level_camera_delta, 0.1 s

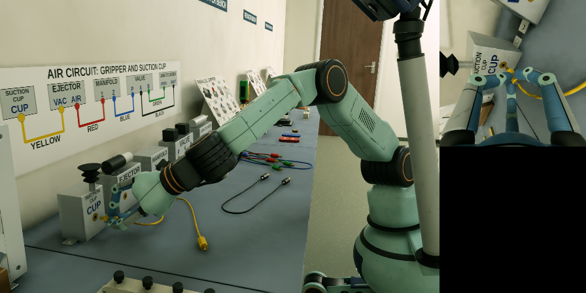R -217 326 653, -80 58 17, 52 81 -28, 7, tips 0 -9 142, 12 4 143, -12 3 143. Base. Camera 371, 0 26 97, 100 0 0

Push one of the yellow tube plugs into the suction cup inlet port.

R496499499500500500506t500505498i468493477m531493477 B500500500
